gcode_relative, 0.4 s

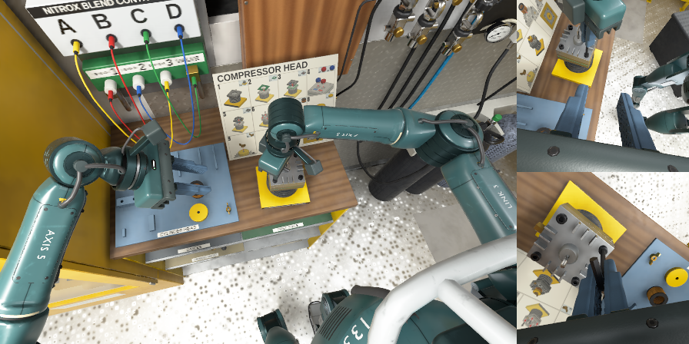R 458 49 200, 1 1 -100, -71 71 0, 5. L 418 220 327, -1 -71 -71, -100 2 -1, 34. Base. Camera 190 169 807, 41 -11 -91, -26 -97 0

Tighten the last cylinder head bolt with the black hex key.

T1 G91 G1 X-0.7 Y0.0 Z-0.1 A-0.1 B0.0 C-9.4 S0.0
